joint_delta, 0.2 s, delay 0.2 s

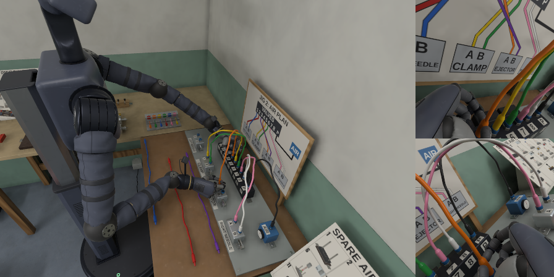R joints -18 25 -21 108 -63 -51 161, 474 -288 80, 90 20 -38, 25 -96 10, 0, tips 19 35 106, 19 55 108, 6 45 63, -10 43 56, -22 42 51. L joints 64 -5 -113 30 19 29 128, 608 -177 91, -30 -80 -51, -92 39 -7, 0, tips 19 -36 105, 19 -56 108, 7 -45 63, -10 -44 55, -22 -42 51. Torso joints 787. Base. Camera 97 -815 843, 38 68 -63, 89 -46 4

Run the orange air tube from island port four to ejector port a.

R499501501504511498490507t500494501i499504499r500501500l501500500 L503505499512499492500506t499505501i499496500m500499499r500501500l500500500 B500500500
